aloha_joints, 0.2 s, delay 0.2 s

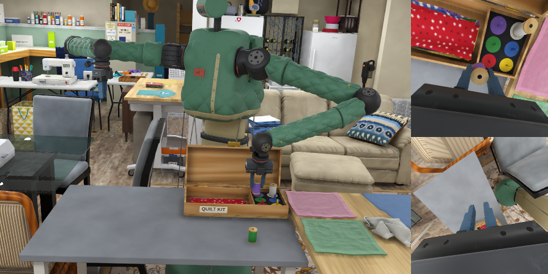R joints 98 73 -91 132 -84 93 -42, 557 -336 473, 0 0 -100, -98 -21 0, 20. L joints 34 79 -66 129 74 -75 -104, 443 394 150, -18 -9 -98, -46 89 0, 33. Torso joints 872. Base. Camera 2055 880 836, -87 -40 -28, -43 90 5
[0.595, 1.377, -1.152, 2.254, 1.284, -1.307, -1.810, 0.30, 1.708, 1.269, -1.591, 2.309, -1.473, 1.623, -0.739, 0.18, 0.872, 0.000, 0.000, 0.000]

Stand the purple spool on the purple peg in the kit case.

[0.508, 1.456, -1.194, 2.402, 1.183, -1.232, -1.706, 0.27, 1.708, 1.269, -1.592, 2.309, -1.474, 1.623, -0.739, 0.18, 0.872, 0.000, 0.000, 0.000]
